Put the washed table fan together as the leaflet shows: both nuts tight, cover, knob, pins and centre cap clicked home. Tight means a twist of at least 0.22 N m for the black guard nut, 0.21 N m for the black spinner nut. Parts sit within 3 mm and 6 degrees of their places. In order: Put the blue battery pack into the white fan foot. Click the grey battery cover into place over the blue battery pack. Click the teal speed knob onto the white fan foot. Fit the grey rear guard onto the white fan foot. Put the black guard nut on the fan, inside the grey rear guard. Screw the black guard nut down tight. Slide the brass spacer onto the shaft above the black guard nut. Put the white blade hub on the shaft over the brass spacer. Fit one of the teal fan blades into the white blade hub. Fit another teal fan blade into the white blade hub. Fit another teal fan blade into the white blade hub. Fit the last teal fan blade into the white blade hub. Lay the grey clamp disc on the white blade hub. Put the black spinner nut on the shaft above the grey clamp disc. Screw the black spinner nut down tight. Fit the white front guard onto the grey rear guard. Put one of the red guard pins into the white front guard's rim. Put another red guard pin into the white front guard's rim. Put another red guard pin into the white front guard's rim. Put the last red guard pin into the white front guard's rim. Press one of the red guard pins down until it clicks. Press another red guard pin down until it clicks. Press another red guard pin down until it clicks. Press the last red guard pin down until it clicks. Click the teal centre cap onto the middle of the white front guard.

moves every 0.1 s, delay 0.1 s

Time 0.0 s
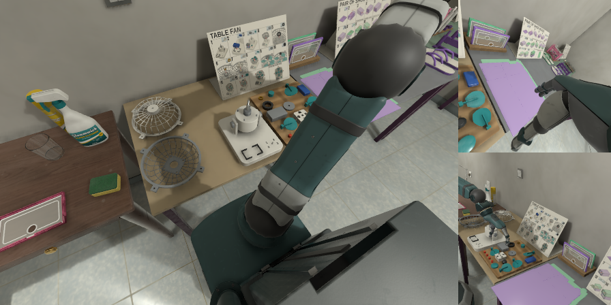C558 R625600397501600499565500576096t515488623i521606624m504606625e550536308 E472558

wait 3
Re500496500
R500501500e501493501
Re501491501
Re501491501
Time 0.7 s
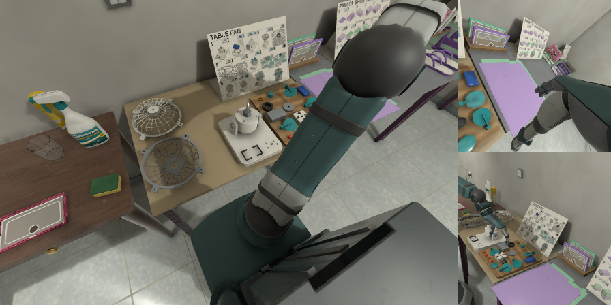C558 R625603397501600499565500576096t515488623i521606624m504606625e550537308 E472558

Re501489501
Re502488502
Re502486502
Re502485503
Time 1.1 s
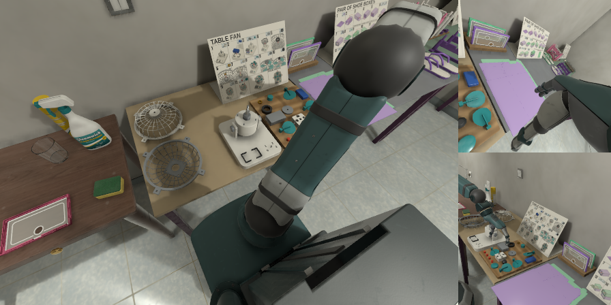C558 R625607397501600499565500576096t515488623i521606624m504606625e551537308 E472558

Re503484503
Re503483504
Re504482504
Re504482504
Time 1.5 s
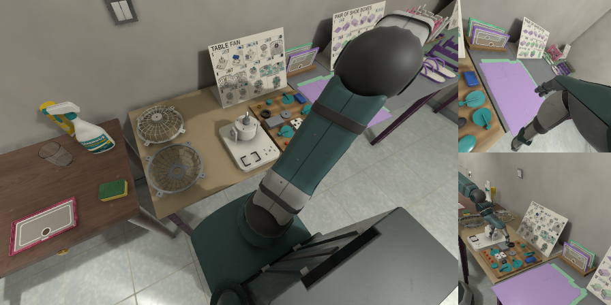C558 R625616397501600499565500576096t515488623i521606624m504606625e552539310 E472558

Re504483504
Re504484505
Re504484505
Re504484505
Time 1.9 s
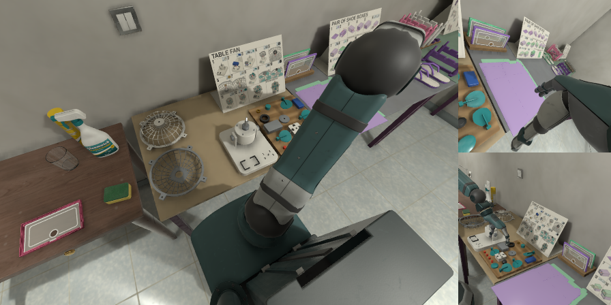C558 R625625397501600499565500576096t515488623i521606624m504606625e554541312 E472558

Re505484505
Re505484506
Re505484506
Re505484506
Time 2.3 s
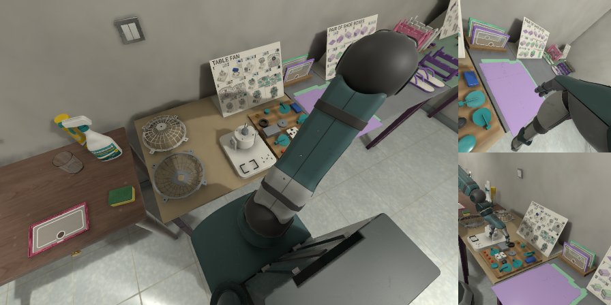C558 R625634397500600499565500576096t515488623i521606624m504606625e556543314 E472558

Re506485506
Re506485506
Re506486507
Re506486506
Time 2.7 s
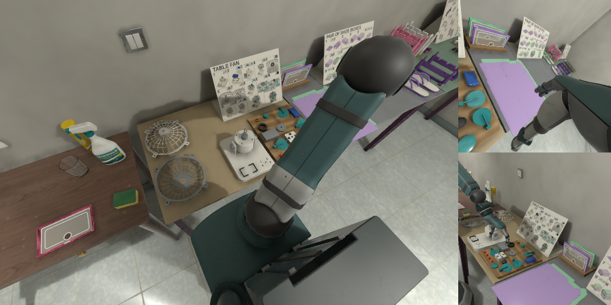C558 R625643397500600499565500576096t515488623i521606624m504606625e558545316 E472558

Re506486506
Re506487507
Re505489505
Re504492504
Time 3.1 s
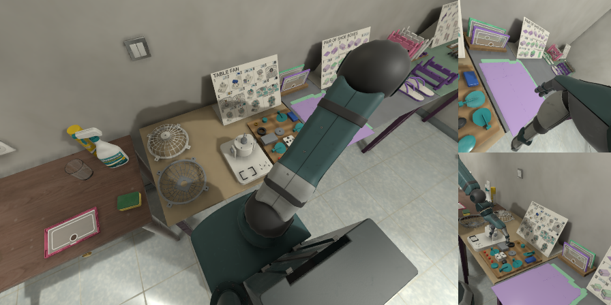C558 R625650397501600499565500576096t515488623i521606624m504606625e561547319 E472558

R500499500e503493503
Re502494502
R500499500
Re501497501
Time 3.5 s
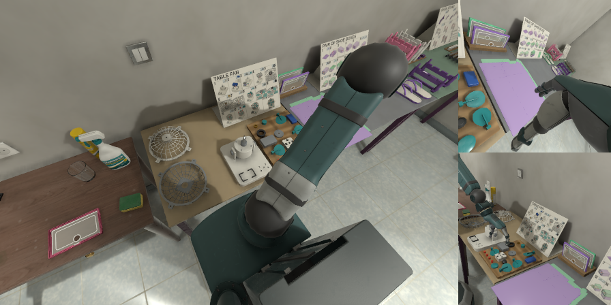C558 R625656397501600499565500576096t515488623i521606624m504606625e562549321 E472558

hold
hold
hold
hold
R497502502498499502500t500504501i500496501m500495500
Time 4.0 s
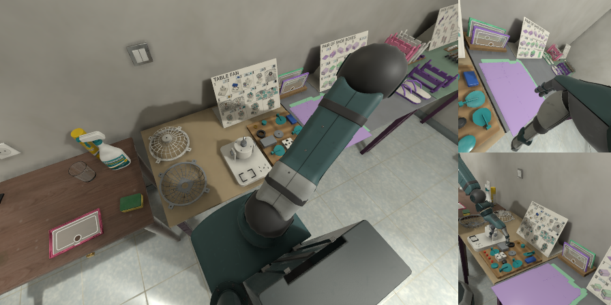C558 R625656397501600499565500576096t515488623i521606624m504606625e562549321 E472558

R494506505495499504500t500512501i500488501m500488500
R489512509491498508500t500511501i500486501m500488500
R484518514486497512500t500513500i500488500m500488500
R479524518482495515500t500511500i500489500m500488500
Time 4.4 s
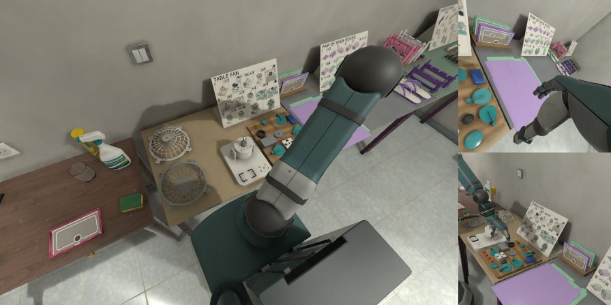C558 R623658399496600494564507576087t515496624i521597626m504598625e563552324 E472558

R476527519480495516500t500512500i500490500m500488500
R476526517481495515500t500508500i500495500m500497500
R479522514483496512500t500504500i500497500m500496500
R484516510488497509500t500508500i500495500m500496500
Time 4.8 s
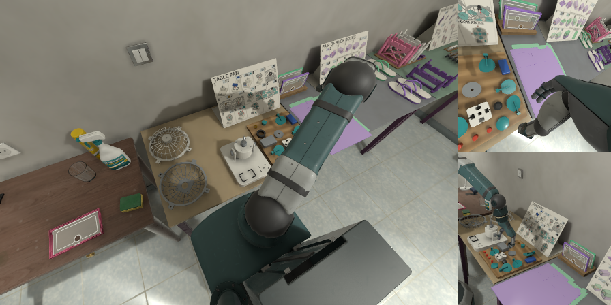C558 R612669405475590464552544573058t515511624i521582626m504584625e567568337 E472558

R490510506493498505500t501517498i500488499m500492499
R495504502497499502500t500503500i500498500m500498500
R499500500499500501500t500494500i500504500m500501500
hold
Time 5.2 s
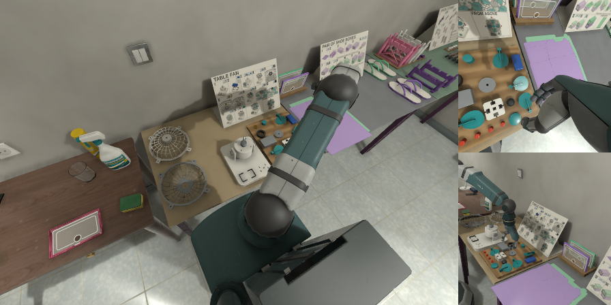C558 R607674408468582453546557568039t516522624i521574625m504578625e568579343 E472558

Rm500502500
R500500500
hold
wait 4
R500500501 B499500500
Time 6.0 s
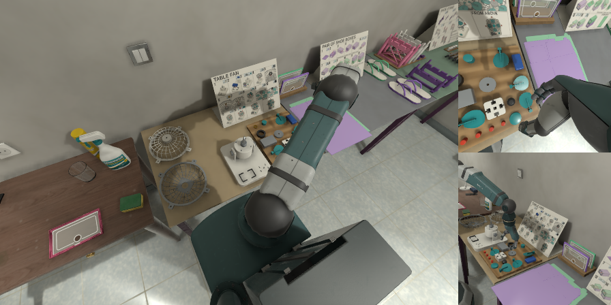C558 R607674408468582452546557568054t515512624i521581625m504581625e568579343 E472558

R499500503 B497500500
R497500505 B495500500
R496499506 B493500500
R495500508 B491500500
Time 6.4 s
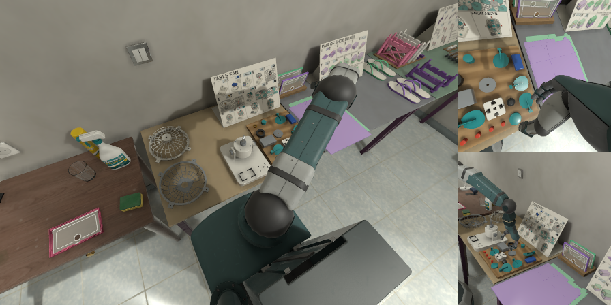C558 R606674409468582452546557568054t515512624i521581625m504581625e568580344 E472558

R495500509 B489500500
R494500511 B487500500
R493500512 B486500500
R493500513 B485500500
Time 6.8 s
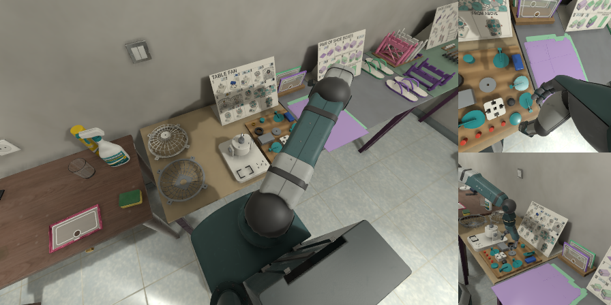C558 R604674414468582452546557568054t515512624i521581625m504581625e567583347 E472558

R493500514 B485500500
R493499514 B484500500
R492500514 B484500500
R492500514 B484500500
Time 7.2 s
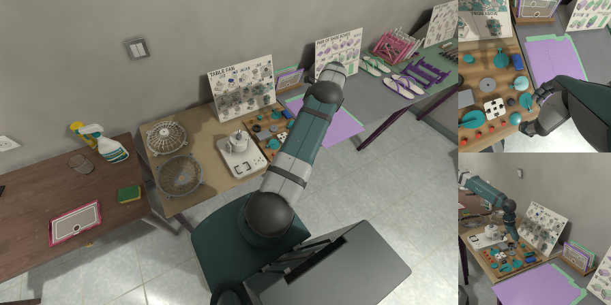C558 R601674419468582452546557568054t515512624i521581625m504581625e565587349 E472558

R492500513 B485500500
R493500513 B485500500
R494500512 B486500500
R494500510 B487500500
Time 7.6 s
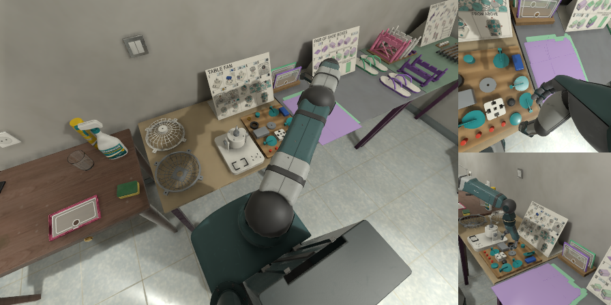C558 R598674425468582452546557568054t515512624i521581625m504581625e564594352 E472558

R494500510 B489500500
R495500508 B491500500
R497500506 B493500500
R498500504 B495500500
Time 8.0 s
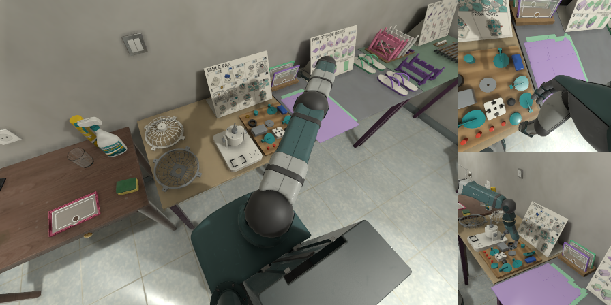C558 R596674429468582453545557568054t515512624i521581625m504581625e563600354 E472558

R499500502
R499500501
R499500501 B500500499
R499500500
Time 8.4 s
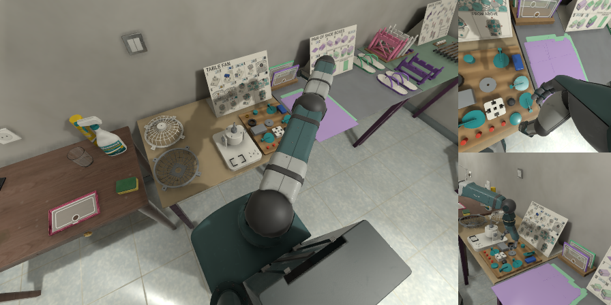C558 R595674430468582453545557568054t515512624i521581625m504581625e562603354 E472558

B500500498
R498500501 B500500497
R497500501 B500500496
R497500501500499500500 B500500496
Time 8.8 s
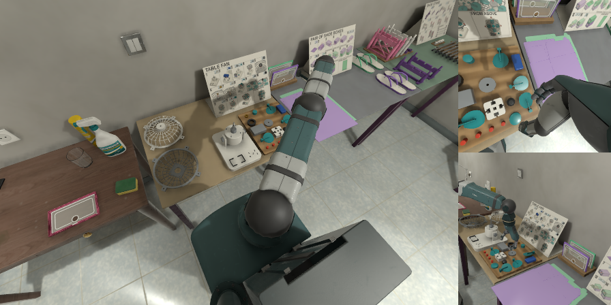C558 R595674430468582453545557568054t515512624i521581625m504581625e562603354 E472558

R497499501 B500500496
R495500502500499500500 B500500495
R494500502 B500500494
R494500502500499500500 B500500493
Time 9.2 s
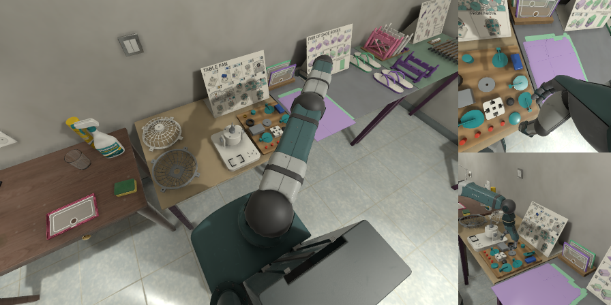C558 R593674431468582452545557569054t515512624i521581625m504581625e561602354 E472558

R494500502 B500500493
R493500503500499500500 B500500493
R491500503500498500500 B500500492
R491500503500498500500 B500500491
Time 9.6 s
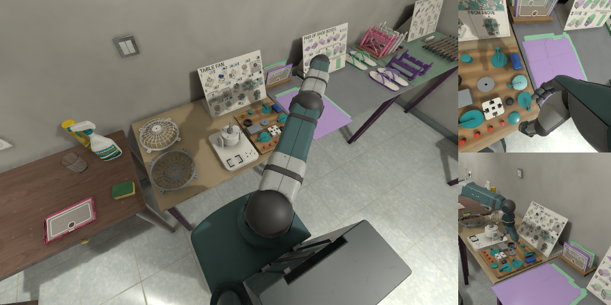C558 R590674432469582452543557569054t515512624i521581625m504581625e560601355 E472558

R491500503 B500500490
R490500504500499500500 B500500490
R488500504500498500500 B500500490
R487499504500497500500 B500500489
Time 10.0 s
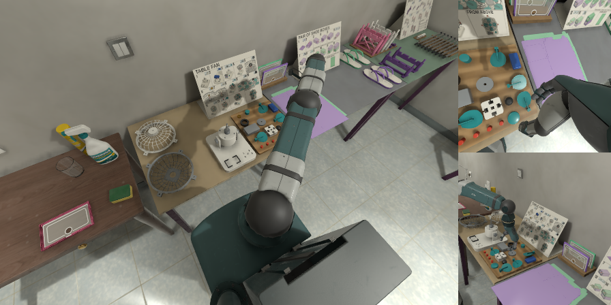C558 R586674433470582451542557570054t515512624i521581625m504581625e558601356 E472558

R488499504 B500500488
R488500504500498500500 B500500488
R486500504500498500500 B499500488
R484500504500497500500 B499500487
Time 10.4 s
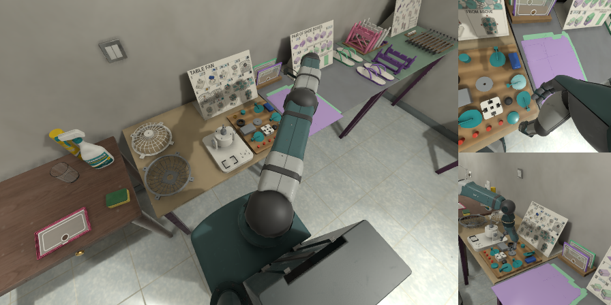C558 R580674435472582450539557572054t515512624i521581625m504581625e555600357 E472558

R484499504500497500500 B500500486
R485500504500498500500 B500500485
R484501504500498500500 B500500485
R483500504500497500500 B500500484
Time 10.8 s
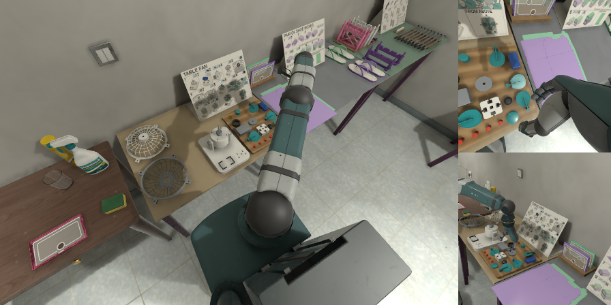C558 R574674436474582449537557573054t515512624i521581625m504581625e552598358 E472558

R481499505500497500500 B500500484
R480500505500497500500 B500500484
R480500504500497500500 B500500483
R479499504500496500500 B500500482
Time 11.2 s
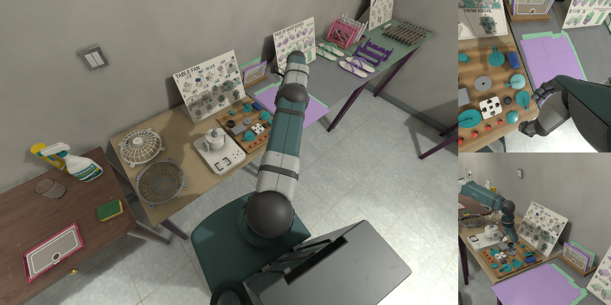C558 R566674438476582448533557575054t515512624i521581625m504581625e548598359 E472558

R479500504500496500500 B500500482
R478500503500497500500 B500500482
R478500503500497500500 B500500481
R477500503500496500500 B500500480
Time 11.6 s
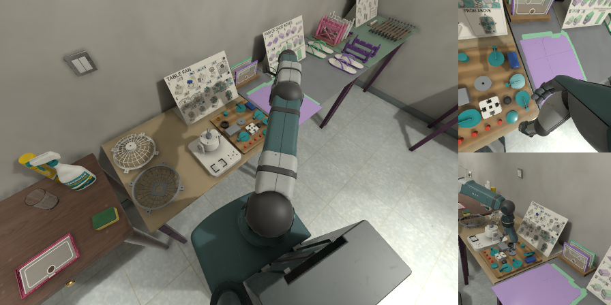C558 R557674440479582447529557576054t515512624i521581625m504581625e543596360 E472558

R476500503500496500500 B500500480
R476500503500496500500 B500500480
R475499503500496500500 B500500480
R475500502500496500500 B499500479
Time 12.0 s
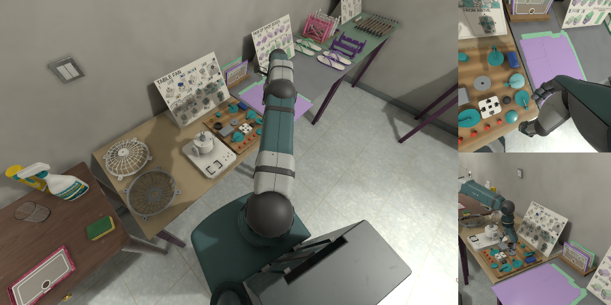C558 R547674441482582445525558578054t515512624i521581625m504581625e538595361 E472558

R474500502500496500500 B499500479
R474500501500496500500 B500500478
R473500501500496500500 B500500478
R472500501500496500500 B500500478
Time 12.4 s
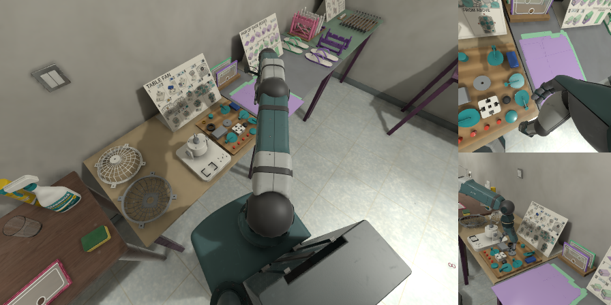C558 R536674442486582444520557579054t515512624i521581625m504581625e533594361 E472558

R472499500500496500500 B500500477
R472499499500496500500 B500500477
R472500499500495500500 B500500477
R471500499500495500500 B500500477
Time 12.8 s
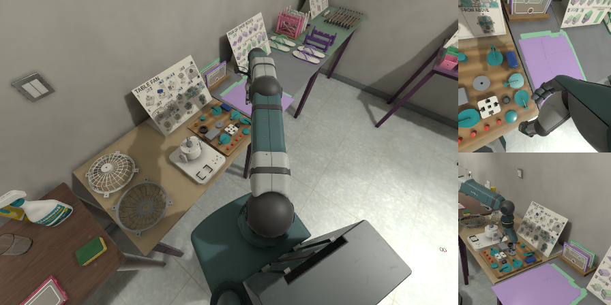C558 R524674442489582444515558580054t515512624i521581625m504581625e527593361 E472558

R470500498500496500500 B500500476
R470500498500496500500 B500500475
R470500497500495500500 B500500475
R470500496500495500500 B499500476
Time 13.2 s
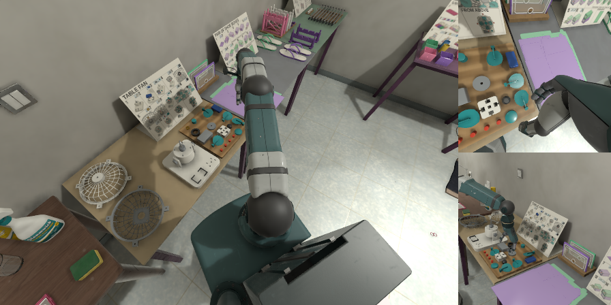C558 R512674441493582443509558581054t515512624i521581625m504581625e520592361 E472558

R469500496500495500500 B499500476
R469500495500495500500 B500500475
R469500494500495500500 B500500474
R469500494500495500500 B500500474
